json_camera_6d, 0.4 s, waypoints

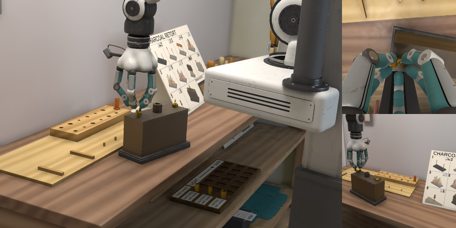R -94 -34 1534, -6 95 29, 99 2 11, 25, tips 0 -20 147, 20 -6 147, 12 16 146, -12 16 147, -20 -6 147. Base. Camera 580, 6 -96 -29
{"arm": {"position": [-0.094, -0.034, 1.534], "rotation": [-0.098, -0.298, 0.949, 0.994, 0.024, 0.110], "gripper": 0.025, "thumb": [0.000, -0.020, 0.147], "index": [0.020, -0.006, 0.147], "middle": [0.012, 0.016, 0.146], "ring": [-0.012, 0.016, 0.147], "little": [-0.020, -0.006, 0.147]}, "base": [0.000, 0.000, 0.000]}

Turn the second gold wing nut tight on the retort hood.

{"arm": {"position": [-0.091, -0.033, 1.531], "rotation": [-0.803, -0.219, 0.554, 0.593, -0.205, 0.778], "gripper": 0.025, "thumb": [0.000, -0.020, 0.147], "index": [0.019, -0.006, 0.147], "middle": [0.012, 0.017, 0.146], "ring": [-0.012, 0.017, 0.147], "little": [-0.019, -0.006, 0.147]}, "base": [0.000, 0.000, 0.000]}
